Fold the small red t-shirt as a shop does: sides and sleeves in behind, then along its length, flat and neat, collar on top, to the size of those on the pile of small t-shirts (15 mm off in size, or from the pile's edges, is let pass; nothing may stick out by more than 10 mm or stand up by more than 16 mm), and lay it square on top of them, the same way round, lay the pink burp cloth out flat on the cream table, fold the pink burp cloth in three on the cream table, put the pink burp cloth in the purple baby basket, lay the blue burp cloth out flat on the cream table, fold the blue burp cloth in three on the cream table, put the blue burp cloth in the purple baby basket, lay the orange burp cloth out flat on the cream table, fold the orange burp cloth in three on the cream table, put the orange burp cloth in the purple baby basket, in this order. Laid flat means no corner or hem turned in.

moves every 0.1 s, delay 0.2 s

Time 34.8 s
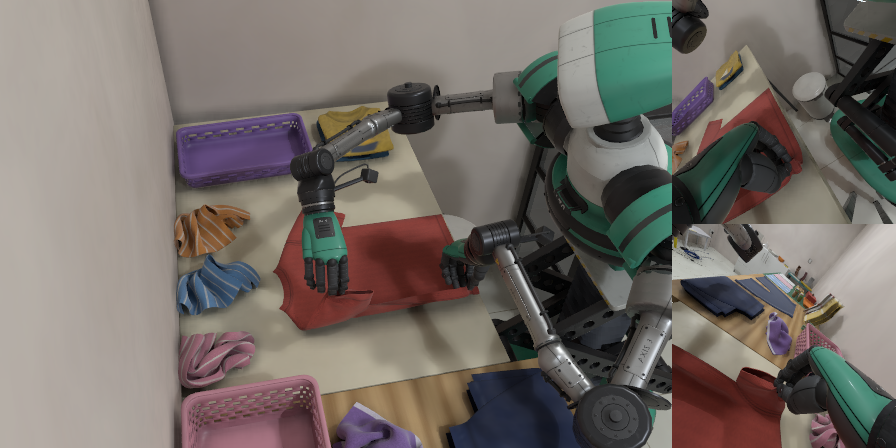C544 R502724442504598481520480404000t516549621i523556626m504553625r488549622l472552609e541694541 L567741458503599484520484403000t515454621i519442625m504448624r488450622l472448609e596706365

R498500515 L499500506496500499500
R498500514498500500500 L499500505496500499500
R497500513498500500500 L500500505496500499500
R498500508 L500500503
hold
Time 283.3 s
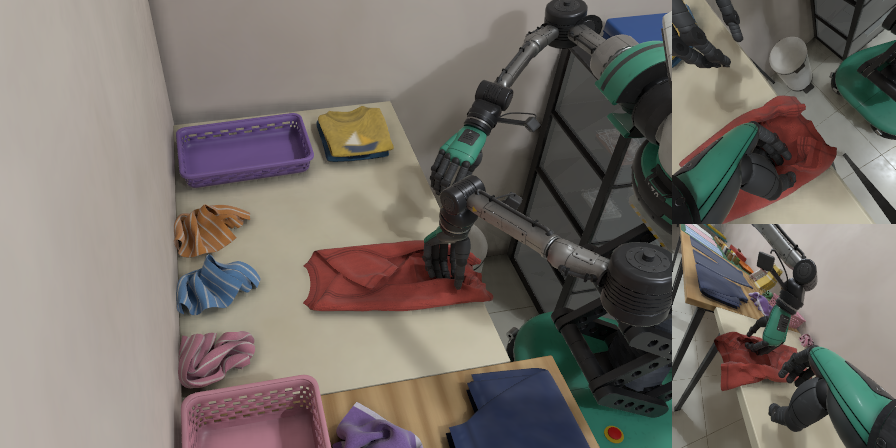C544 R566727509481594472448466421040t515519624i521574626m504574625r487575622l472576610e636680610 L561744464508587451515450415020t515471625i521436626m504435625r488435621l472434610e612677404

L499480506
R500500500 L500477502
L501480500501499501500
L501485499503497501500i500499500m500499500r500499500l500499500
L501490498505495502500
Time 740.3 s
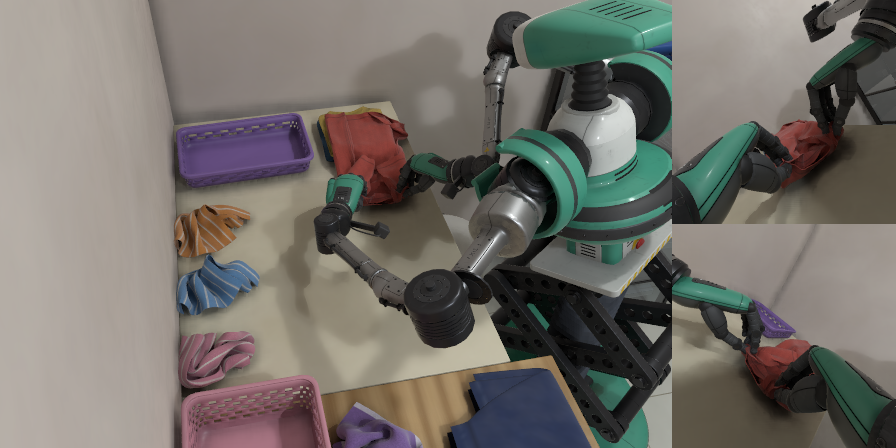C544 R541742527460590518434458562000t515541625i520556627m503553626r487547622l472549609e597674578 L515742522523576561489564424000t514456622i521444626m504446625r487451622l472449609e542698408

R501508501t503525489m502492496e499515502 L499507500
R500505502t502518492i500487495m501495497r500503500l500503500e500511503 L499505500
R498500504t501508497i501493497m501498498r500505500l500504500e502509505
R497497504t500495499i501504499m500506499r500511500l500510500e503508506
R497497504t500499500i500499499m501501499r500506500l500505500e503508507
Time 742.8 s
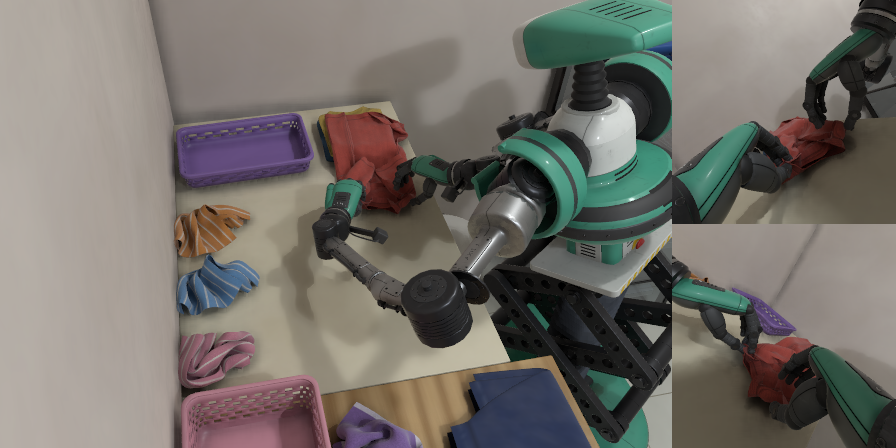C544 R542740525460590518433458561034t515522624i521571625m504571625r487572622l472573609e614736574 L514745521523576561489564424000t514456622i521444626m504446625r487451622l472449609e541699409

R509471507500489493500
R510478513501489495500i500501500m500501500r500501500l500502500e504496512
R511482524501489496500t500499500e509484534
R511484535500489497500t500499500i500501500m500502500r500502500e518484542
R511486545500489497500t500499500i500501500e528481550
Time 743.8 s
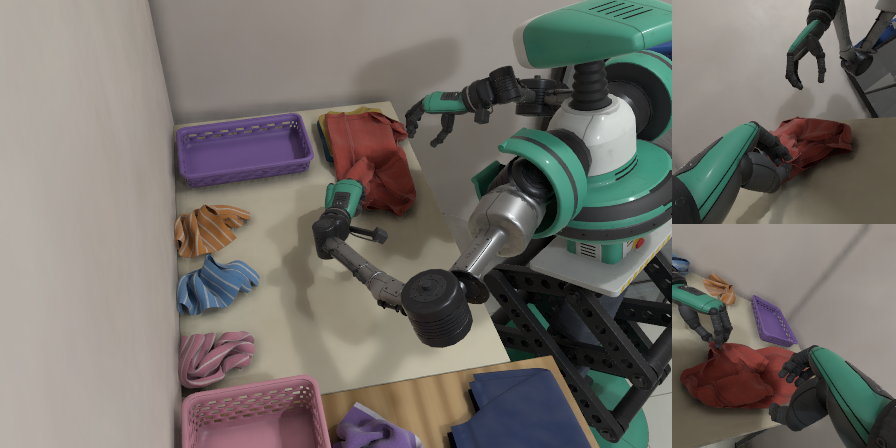C544 R551719550473596508408472529039t515520624i521574625m504574625r487575622l472576609e628724600 L514745522523576561489564424000t514456622i521444626m504446625r487451622l472449609e541698409

R500501534500491500500
R499502531500492500500
R499503529500492500500
R498503526500493501500
R499502516500496501500
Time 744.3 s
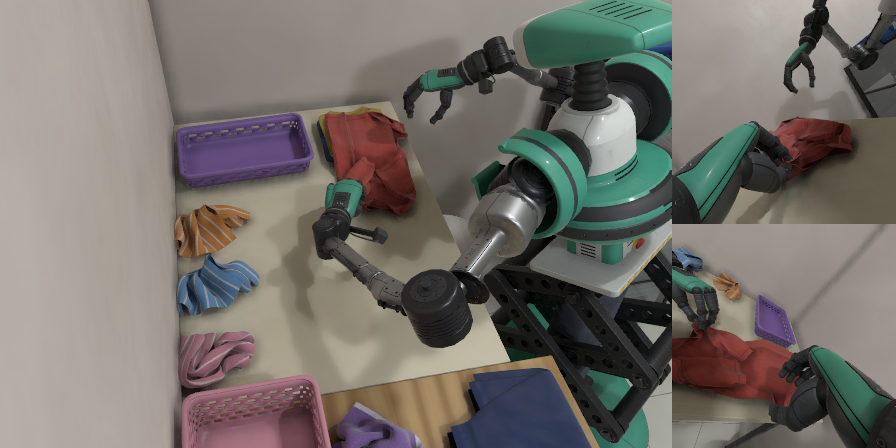C544 R551718569474597503404474512040t515519624i521574625m504574625r487575622l472576609e646724608 L514745521523576561489564424000t514456622i521444626m504446625r487451622l472449609e541698409

hold
hold
hold
R500500500
hold
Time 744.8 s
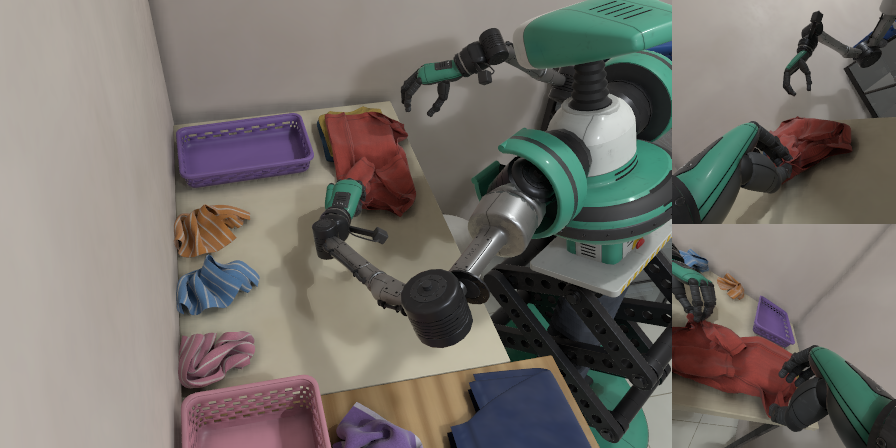C544 R551719576473596501404473505040t515519624i521574625m504574625r487575622l472576609e652723609 L514745521523576561489564424000t514456622i521444626m504446625r487451622l472449609e541698409

R499500500
hold
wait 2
R494501507500499498500
R488503515500498497500
R483504521499498496500
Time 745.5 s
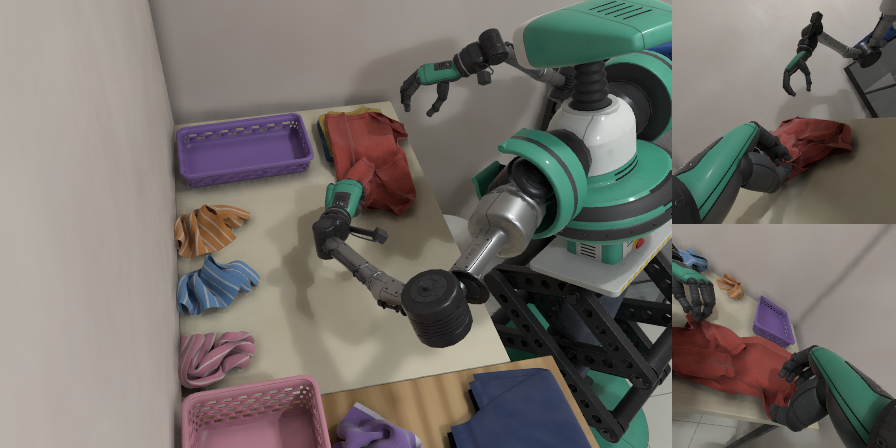C544 R550719576473596501404473505040t515519624i521574625m504574625r487575622l472576609e652724609 L514745521523576561489564424000t514456622i521444626m504446625r487451622l472449609e541698409

R480505524499498495500
R479505526500498495500
R480504525500498496500
R482503522500498497500
R485503518500499497500
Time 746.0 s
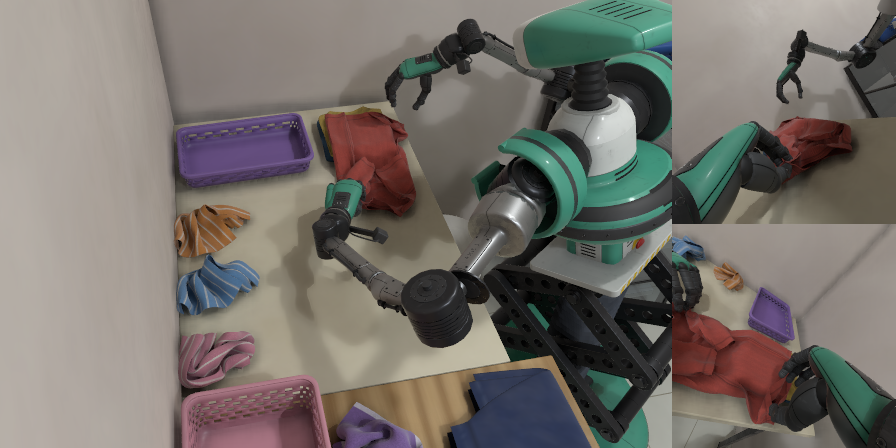C544 R541722587481598500402481502040t515519624i521574625m504574625r487575622l472576609e645721609 L514745522523576561489564424000t514456622i521444626m504446625r487451622l472449609e541698409

R492502511
R498501504500500500500
R500499500
hold
hold
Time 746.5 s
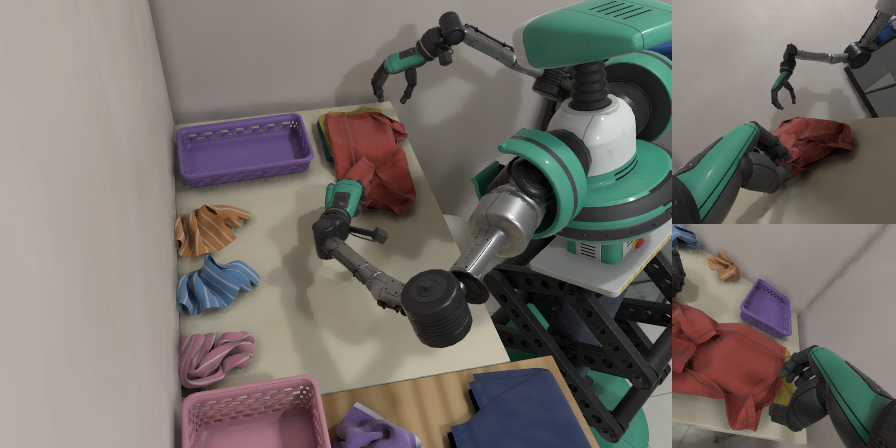C544 R535723595486599500401486500040t515519624i521574625m504574625r487575622l472576609e640718609 L514745521523576561489564424000t514456622i521444626m504446625r487451622l472449609e541698409

hold
Re505490506
R500499500e510476513
R500498500e512466516
R500498500e512463515
R500498500e511463512
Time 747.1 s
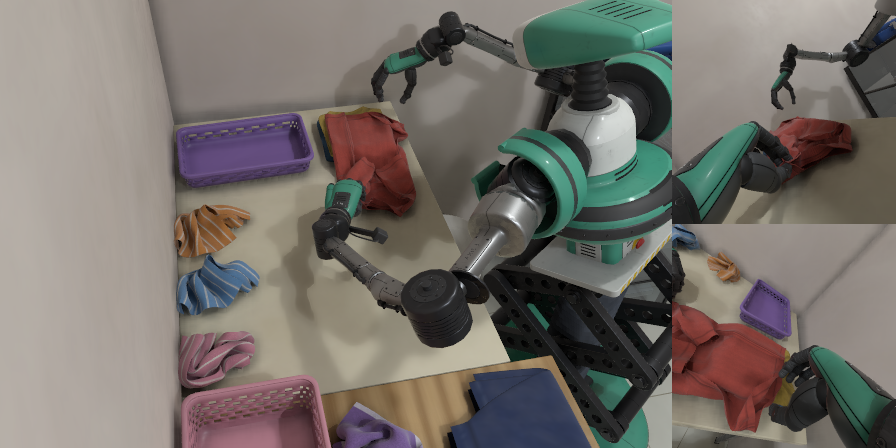C544 R535723595486599500401486500040t515519624i521574625m504574625r487575622l472576609e642714612 L514745522523576561489564424000t514456622i521444626m504446625r487451622l472449609e541698409

R500498500500500501500e510463509
R500498499e508463506
R500499499e506464504
R499499499e505464502
Re502463499
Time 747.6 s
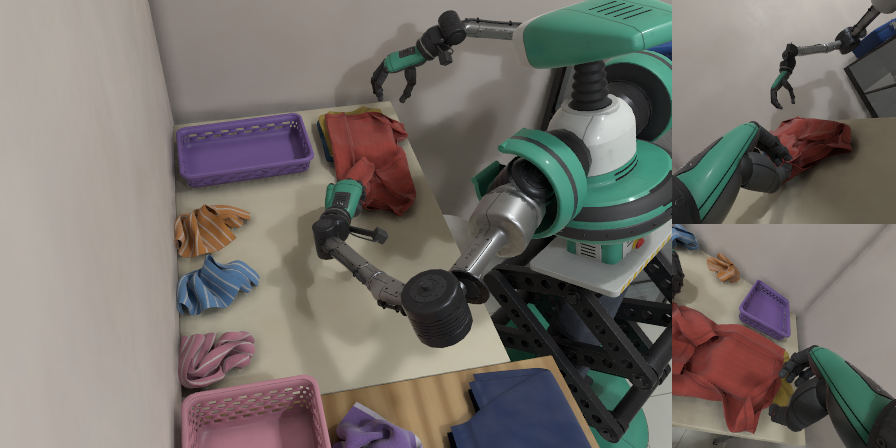C544 R535723595486599500401486500040t515519624i521574625m504574625r487575622l472576609e647694617 L514745521523576561489564424000t514456622i521444626m504446625r487451622l472449609e541698409

R500498499e502464497
R500498498e501465495
R500499498e499465493
R499498499500499501500e498463491
R499499499e496465488
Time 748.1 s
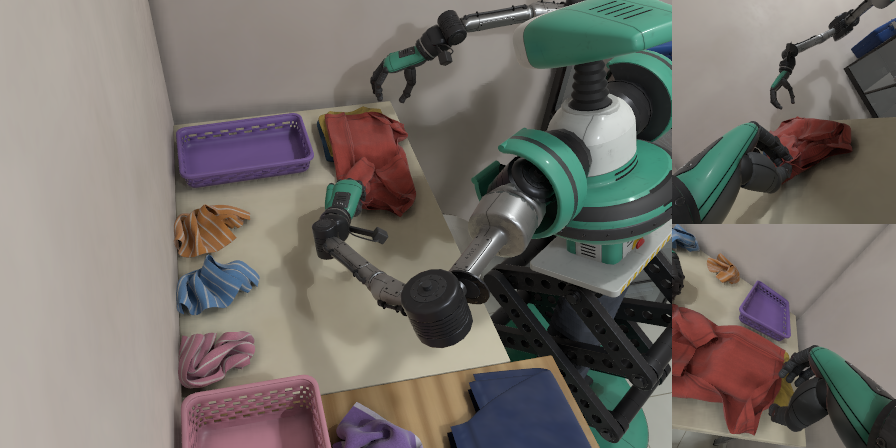C544 R535723595486599500401486500040t515519624i521574625m504574625r487575622l472576609e648675617 L514745521523576561489564424000t514456622i521444626m504446625r487451622l472449609e541699409

R499499498e495463485
Re494469485
hold
R501499500
hold
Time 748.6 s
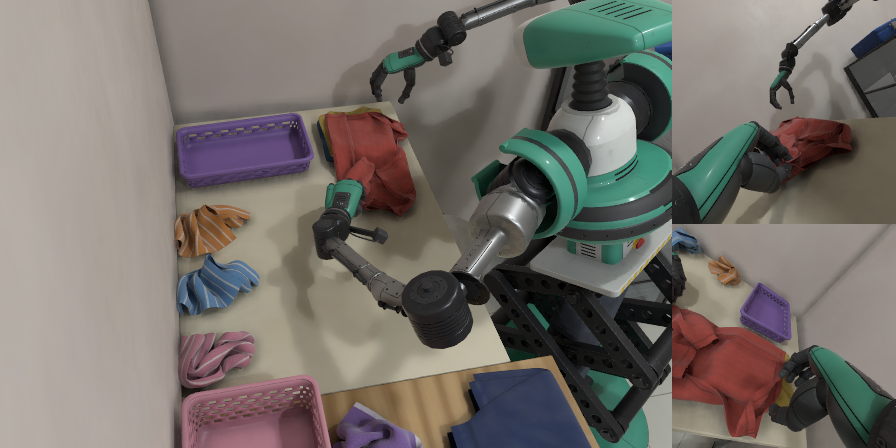C544 R535723595485599500401485500040t515519624i521574625m504574625r487575622l472576609e646656610 L514745521523576561489564424000t514456622i521444626m504446625r487451622l472449609e541699409

hold
hold
R505502501500498504500
R511505503499496508500i500499500m500499500
R516508505499495511500e528519513
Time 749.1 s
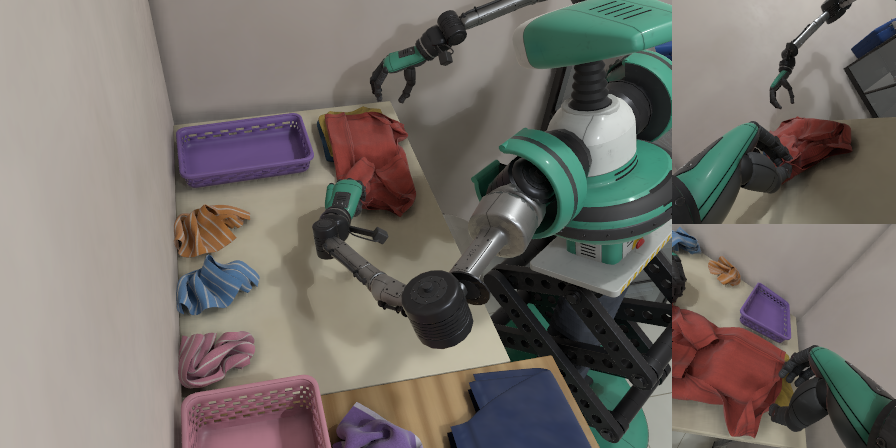C544 R535723595486599500401486500040t515519624i521574625m504574625r487575622l472576609e646656610 L514745522523576561489564424000t514456622i521444626m504446625r487451622l472449609e541699409

R517511506499495513500t500502500r500499500e530529515
R516515505499494514500t500501500e533535515
R516518505499494515500l500499500e532538511
R516521505499494515500i500499500m500499500r500499500e530538508
R515523504499494515500i499500500
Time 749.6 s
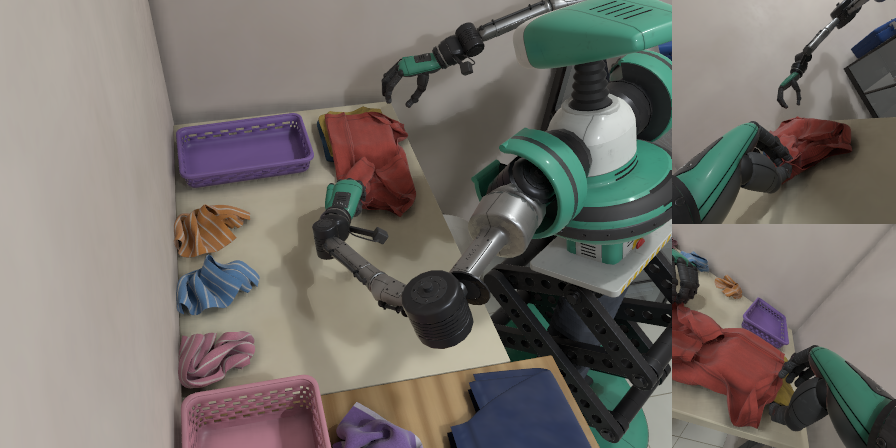C544 R541728597466594496406466491038t515520624i521573625m504574625r487574622l472576609e660667616 L514745521523576561489564424000t514456622i521444626m504446625r487451622l472449609e541699409

R512525503499495512500t500501500i500499500
R508526502498496509500
R503524501499498505500
R500521500
R500513501
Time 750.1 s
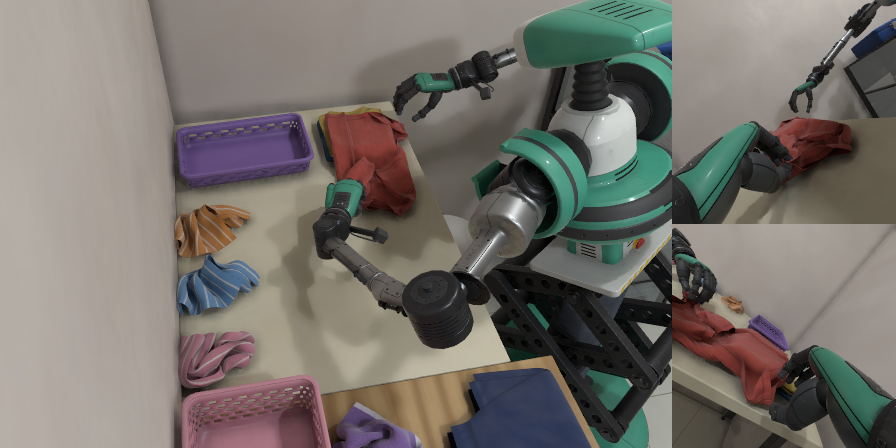C544 R547739598446583489418444484037t515521624i521573625m504573625r487573622l472575609e672685619 L514745521523576561489564424000t514456622i521444626m504446625r487451622l472449609e541699409

hold
hold
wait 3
R500499499
R500498499
hold
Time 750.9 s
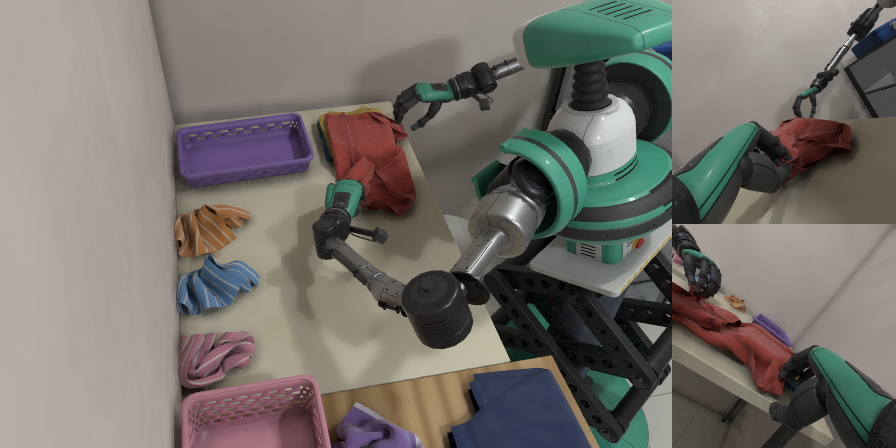C544 R547745598444582488419443484036t515521624i521572625m504573625r487573622l472575609e672691619 L514745521523576561489564424000t514456622i521444626m504446625r487451622l472449609e541699409

hold
R500500500
hold
R498500498
R497500496t500501500r500498500l501497500
R496500496t500505499i500498499m500498499r500494500l501494500
R495500497t500502500i500498500m500497500r500498500l500498500
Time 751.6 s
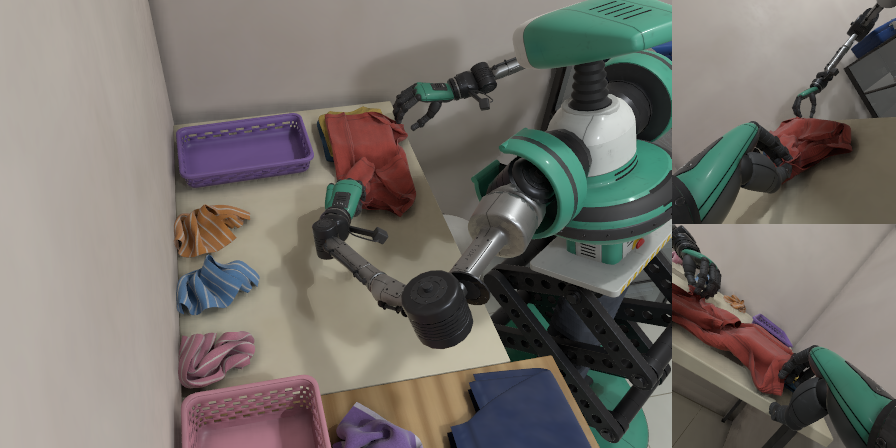C544 R547745597444582488419443484036t515521624i521572625m504573625r487573622l472575609e672691619 L514745521523576561489564424000t514456622i521444626m504446625r487451622l472449609e541699409

R494501498t500503500m500499500r500496500l500496500
R494501498t501508499i500496500m500498500
R494501499t500502500i500497500m500497500r500499500l500499500
R494501499t500504500m500498500r500497500l500497500
R497501499t499499500m500499500r500498500l500498500
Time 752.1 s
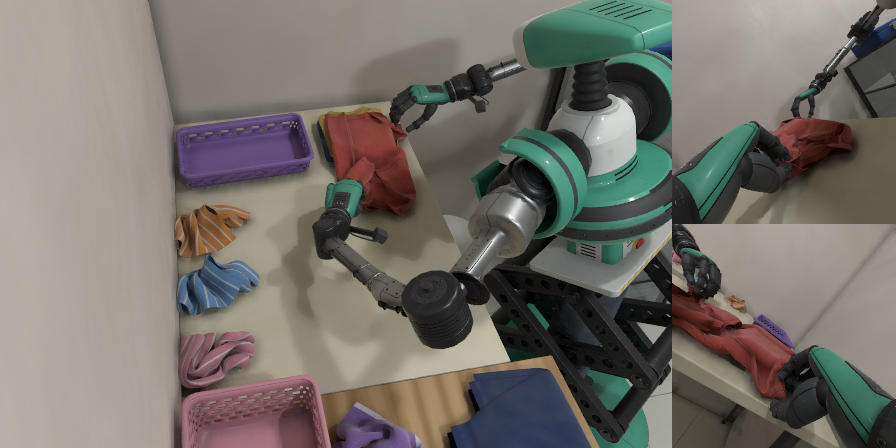C544 R544745596444582488419443483029t515526624i521570625m504570625r487568622l473569609e670694619 L514745521523576561489564424000t514456622i521444626m504446625r487451622l472449609e541699409

R500501500t500503500i500496500m500495500r500495500l500496500
R502502501t500503500r500497500l500497500
Ri500496500m500495500r500495500l500495500
R501501500t500503500i500496500m500495500
R502501500t500503500i500496500m500495500r500495500l500495500
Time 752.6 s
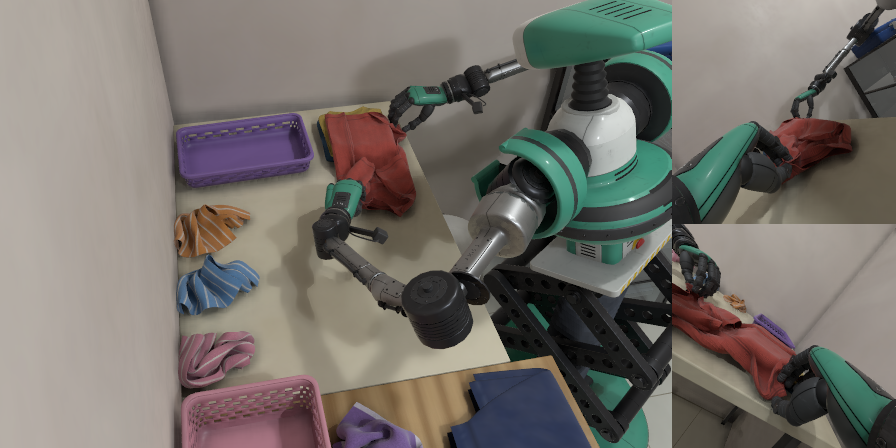C544 R543746595444582488419443483019t515530624i521565625m504565625r487563622l472566609e668696619 L514745521523576561489564424000t514456622i521444626m504446625r487451622l472449609e541699409

R502502500t500503500i500496500m500495500
R502502500t500503500i500495500m500495500r500495500l500495500
R501501500t500503500i500495500m500495500r500495500l500495500
R501501500t500503500i500495500m500495500r500495500l500495500
Rt499504500i500495500m500495500r500494500l500495500
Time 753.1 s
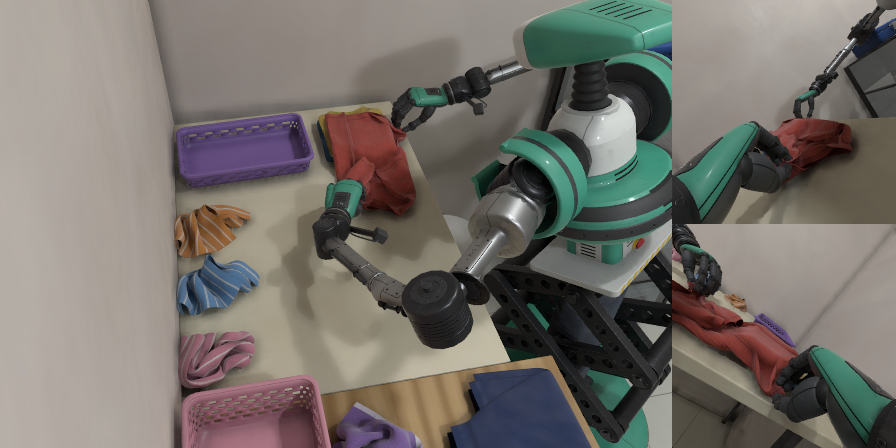C544 R543747596444582488419443484009t515534624i521559625m504557625r487557622l472559609e669696619 L514745521523576561489564424000t514456622i521444626m504446625r487451622l472449609e541699409

R501500500i500495500m500495500r500494500l500495500
Rt500504500i500495500m500495500r500495500l501495500
R500499500t500505500i500494499m500495500
R499495501500500499500t500506500i500494498
R499491503500500498500t500507498m500497498l500499500
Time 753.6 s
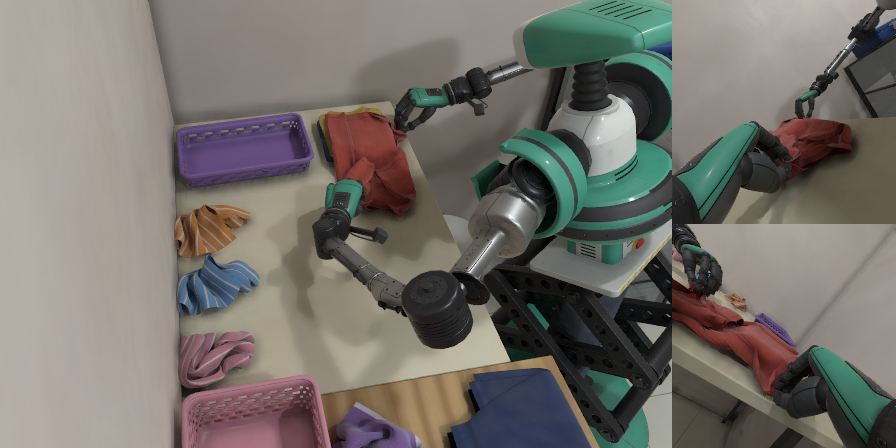C544 R544747596444582488419443484000t515537625i521553626m504550626r487548622l472551609e669696618 L514745521523576561489564424000t514456622i521444626m504446625r487451622l472449609e541699409

R498486503501499496500t501517494i499489496m500495497
R497485503501499496500t503524490i498485494m500494497
R497485504501500496500t503526489i497484493m501494497
R499489503500500496500i496484493m501494497
R500493503
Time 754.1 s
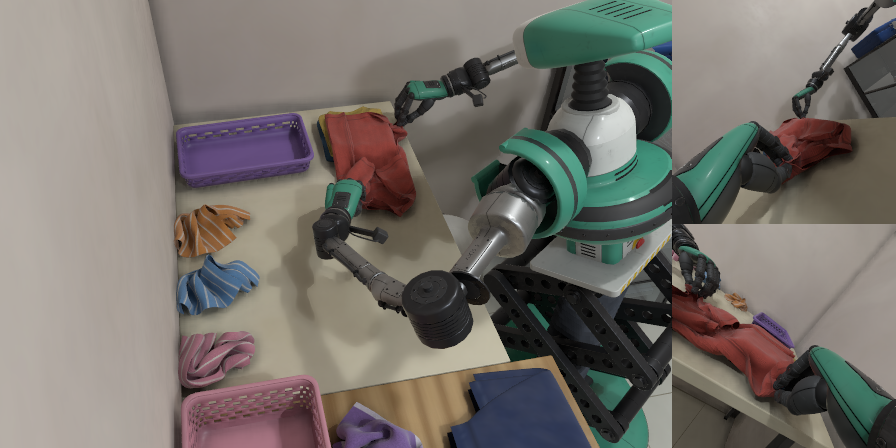C544 R543742597448585489417447482000t514541624i523551626m504546625r487547622l472549609e666685619 L514745521523576561489564424000t514456622i521444626m504446625r487451622l472449609e541699409

Rt504520491
R500500500i494492496
Rt500493502i496503501m500501500r500502500l500501500
Ri497505501m500503499r500504500l500504500
Rt503500500i500499499m501500498
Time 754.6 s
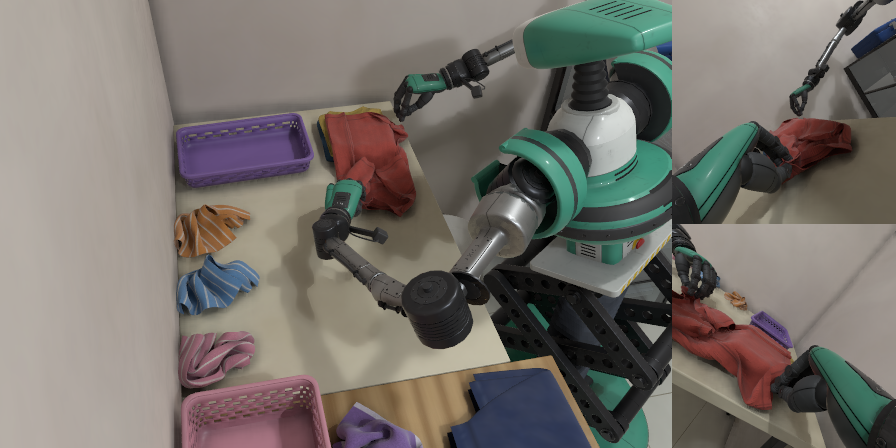C544 R543740599451587489415450482000t514548622i524546624m504547626r487547622l472549609e663676618 L514745521523576561489564424000t514456622i521444626m504446625r487451622l472449609e541699409

Rt504509496i499494497m501497497
Rt505516493i498489495m501494497
hold
Re499498500
R500499499e495490498
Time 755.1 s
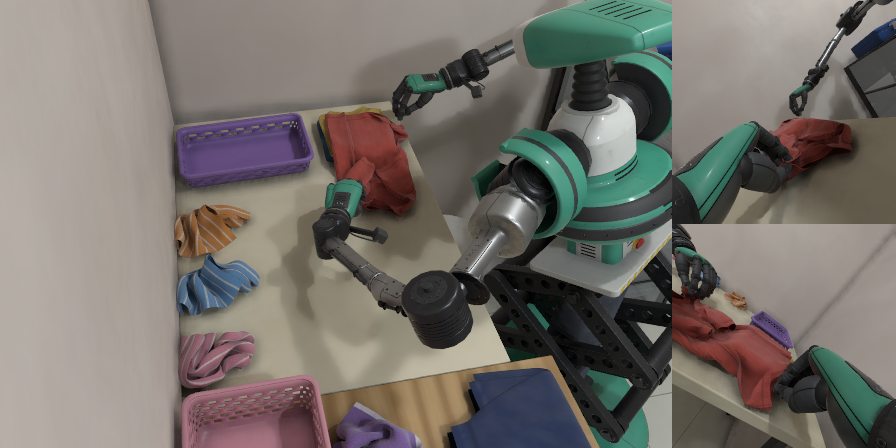C544 R543740599451587489415450482000t512550621i520548624m503551625r487551622l472553609e663676618 L514745521523576561489564424000t514456622i521444626m504446625r487451622l472449609e541699409

Rt505514494i500491496e492485497
R499498498e489479495 Le500500500
Rt505513494e485477493
R499498499t504511495i499492497m501494497e483471490
Rt504511495e487479492
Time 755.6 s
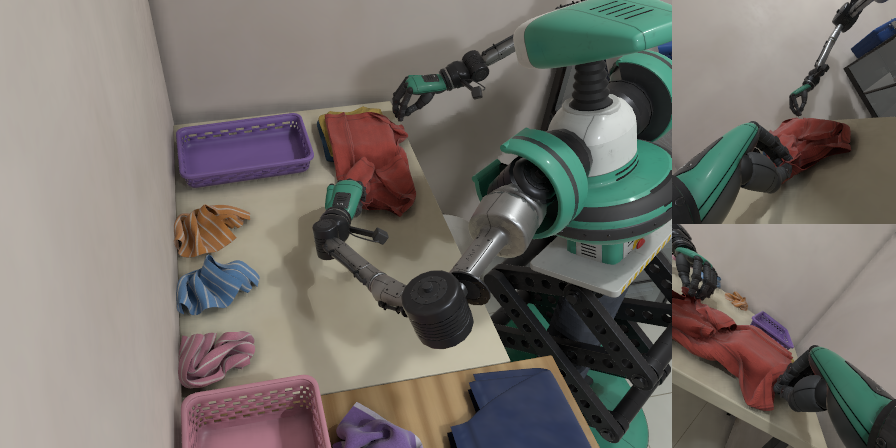C544 R543740598451587489415450483000t513550622i521548624m503551626r487551622l472553609e660670617 L514745521523576561489564424000t514456622i521444626m504446625r487451622l472449609e541699409

R500500500t504510495i498492497
Rt504508496i498494497m501495497
Rt504508497
Rt505510496i499493497
Rt505514494i499491496m501493497
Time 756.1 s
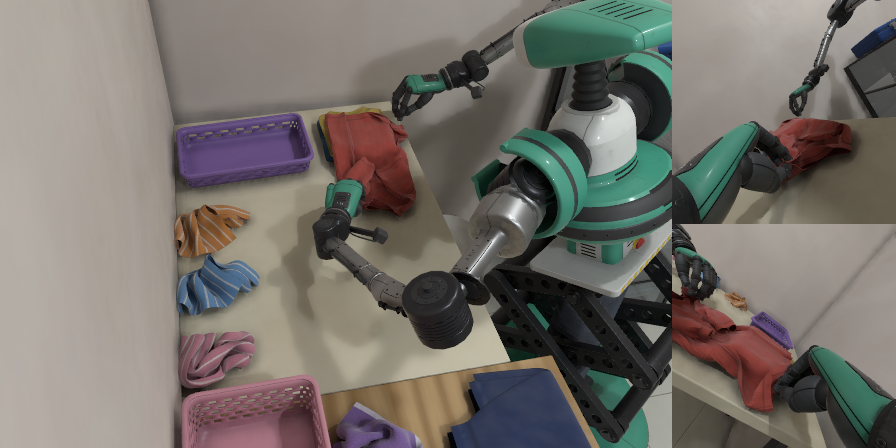C544 R543740599451587490415450483000t512549621i521548625m503551625r487551622l472553609e655662614 L514745521523576561489564424000t514456622i521444626m504446625r487451622l472449609e541699409

Rt505513494
Rt505511495i499492496m501494497
Rt505510496i499493497
Rt505510495
Rt505511495i499492497
R501499500500500501500
R506498500499500505500t504504498i500497498m501498498r500503500l500503500e514511505
R512497499499500509500t503497501i500501500m501499499r500502500e525523509
R514497499498500512500t503485503i500510501m500507500r500508500l500507500e529527508
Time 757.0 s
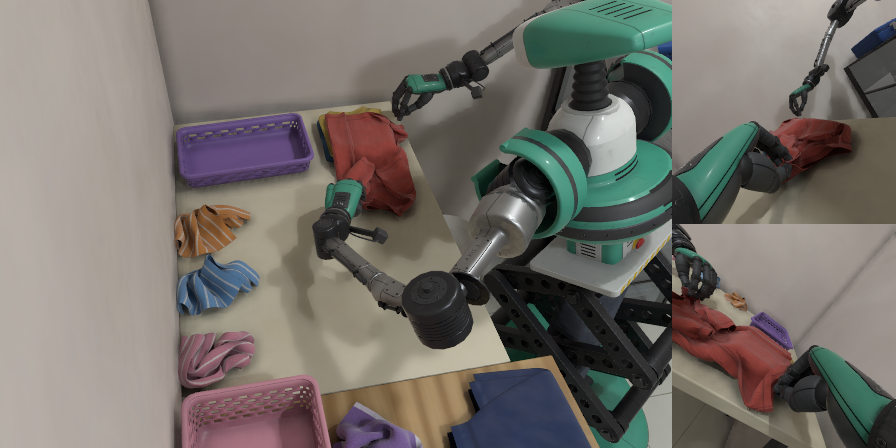C544 R543739599450586490416449483000t512550621i521548625m503551626r487551622l472553609e655662614 L514745521523576561489564424000t514456622i521444626m504446625r487451622l472449609e541699409

R513497498498500514500t503489503i500506501m500503500r500502500l500502500e525528506
R511503496497499515500t503484503i500511501m500508500r500506500l500506500e520532505
R508504496497500517500t502493502i500504500m501502500r500501500l500502500e516533504
R506505497497500516500t500492501i500507500m501507500r500507500l500507500e510531502
R505508497497500514500t500497500i500502500m501502500r500503500l500503500e506528502
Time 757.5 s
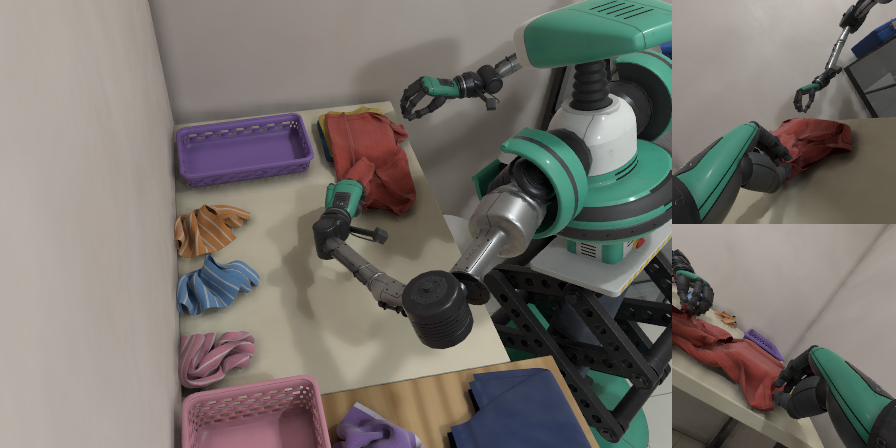C544 R548738597431571486431430485006t515537624i521558626m503558625r487558622l472560609e668676618 L514745521523576561489564424000t514456622i521444626m504446625r487451622l472449609e541699409

R500510497498500509500t500493500i500507500m500507500r500507500l500507500e500523501
R497517497t500489500i500511500m500510500r500509500l501509500e496521501
R496509499500500501500t500486500i500514500m500514500r500513500l500512500e496511500
Rr500510500l500511500
Rr500507500
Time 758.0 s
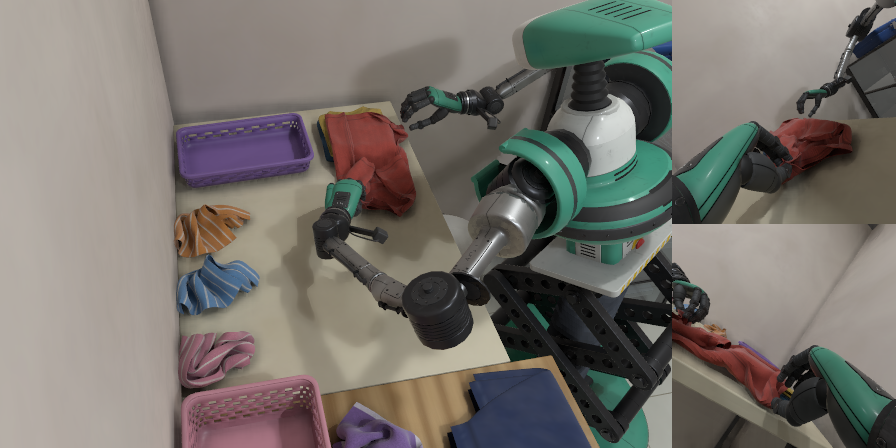C544 R549743595420558483443418488028t515526625i521569625m504568625r487568622l473570609e670690619 L514745522523576561489564424000t514456622i521444626m504446625r487451622l472449609e542700409

hold
hold
R499500504500498500500t500499500i500501500m500501500
R498499509500497500500t500499500l500501500e497499500
R497498512500496500500i500501500m500501500e497500500
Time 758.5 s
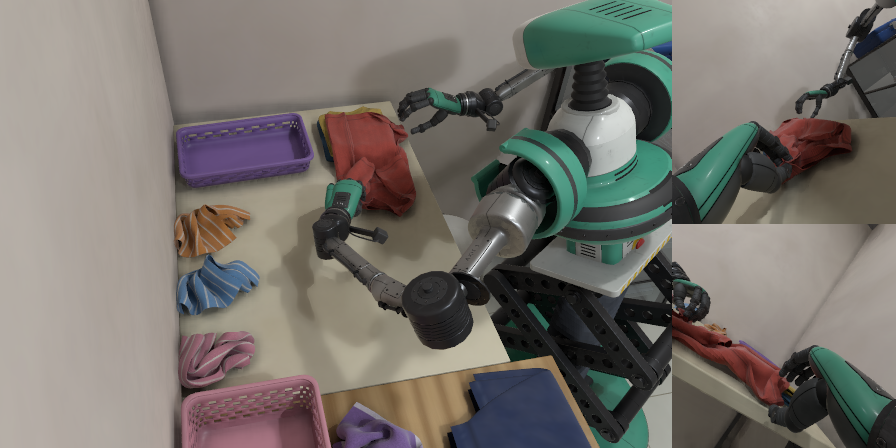C544 R548743595420558483444418488043t515518624i521576625m504576625r487577622l472579609e670691619 L514745521523576561489564424000t514456622i521444626m504446625r487451622l472449609e541699409

R497498512500496500500t500498500i500501500m500501500r500501500e495498501
R496498511500496500500e493499501
R495497510500496500500i500501500m500501500r500502500l500501500e491499501
R494497510500495501500i500501500e490498500
R494499508500494500500t500499500i500502500m500502500l500502500e489500500
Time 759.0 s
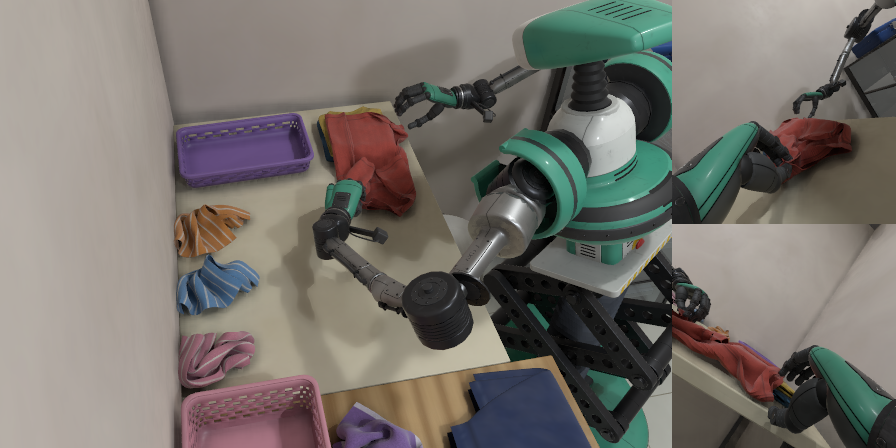C544 R546743601422558477445418484046t515516624i521577625m504577625r487578622l472580610e667690619 L514745522523576561489564424000t514456622i521444626m504446625r487451622l472449609e542700409

R491498506500493500500e485500500
R488499505500493500500t501498500i500502500m500502500r500502500l500502500e482501500
R486499503500492500500e479502500
R485499501500492500500e478504499
R486500497500494500500t500499500e482505499
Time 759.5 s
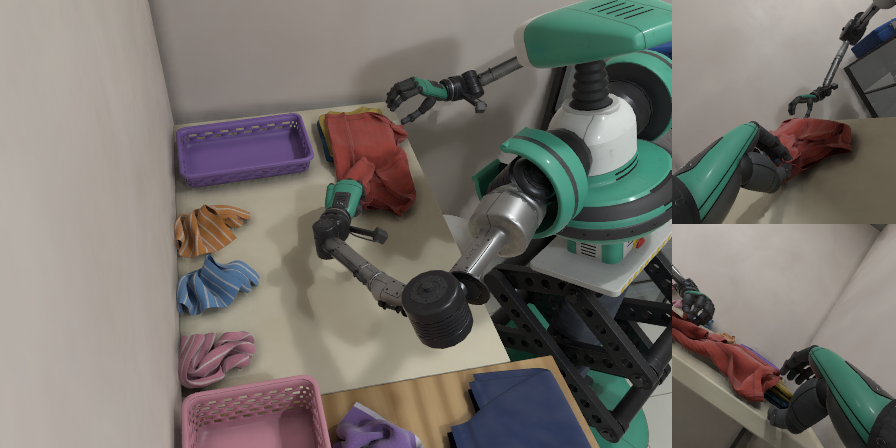C544 R542742604425557467447418477050t515515624i521580625m504580625r487580622l472582610e660690619 L514745522523576561489564424000t514456622i521444626m504446625r487451622l472449609e541699409

R489499493
R494500490500499500500
R498499488
R501500488
R502499489
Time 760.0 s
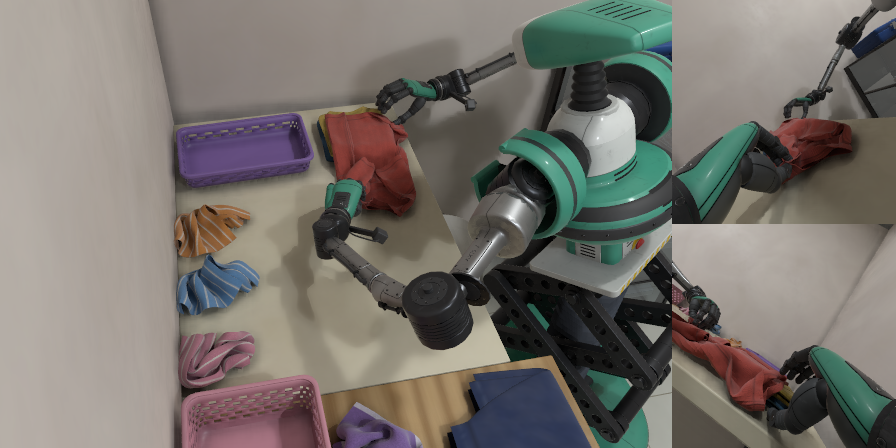C544 R536742601428558461449418473051t515513624i521580625m504580625r487581622l472583610e652692619 L514745522523576561489564424000t514456622i521444626m504446625r487451622l472449609e542700409

R502499490
R503499490t500501500i500499500r500498500l500499500
R503498491m500499500r500499500
R503497493
R503497495
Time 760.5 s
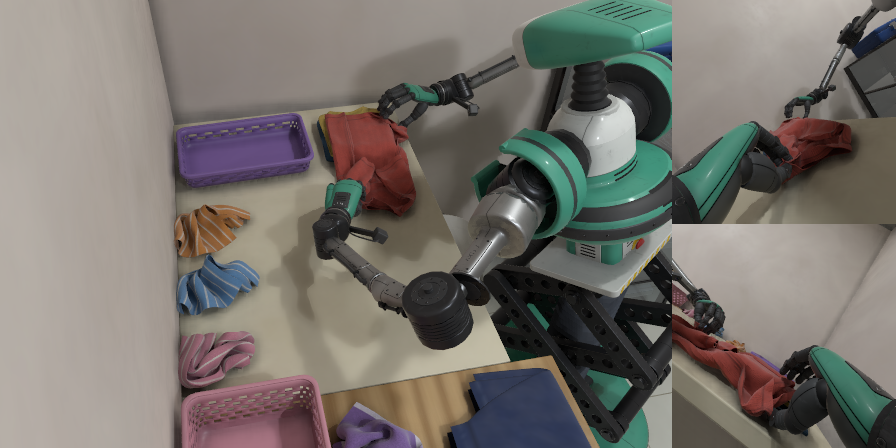C544 R537742595428558462449418473051t515514624i521580625m504580625r487580622l472582610e654692619 L514745521523576561489564424000t514456622i521444626m504446625r487451622l472449609e542700409

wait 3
R500500500
Rt500501500i500499500r500495500l500496500
R502501499t500507500i500496500m500498500r500494500l500494500
R503501498t500502500i500498500r500498500l500500499
R503501498t500504500i500495500m500495500r500498500l500498500
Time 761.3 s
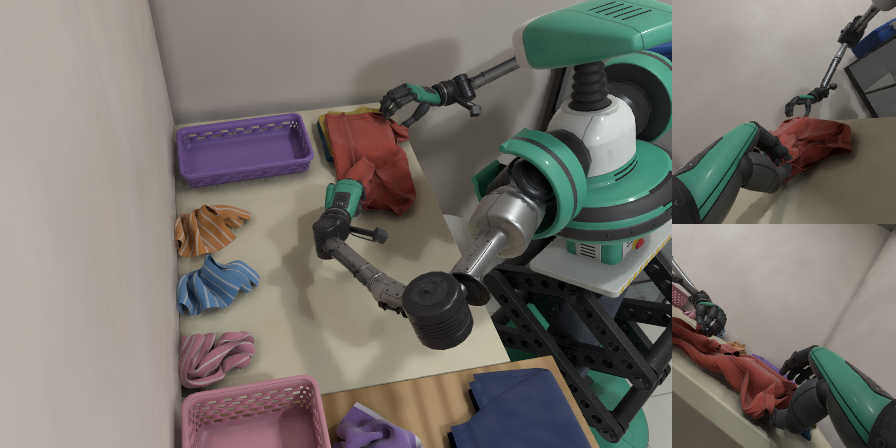C544 R538741594428557462449418473050t515514624i521579625m504579625r487579622l472581610e656692619 L514745521523576561489564424000t514456622i521444626m504446625r487451622l472449609e542700409

R503501499t500504500i500495500m500495500r500496500l500496500
R504501499i500495500m500495500
R504501499t500504500i500495500m500495500r500494500l500496500
R504501499t500504500i500495500m500495500r500495500l500495500
R504501499t500509500i500495500m500495500r500494500l500495500
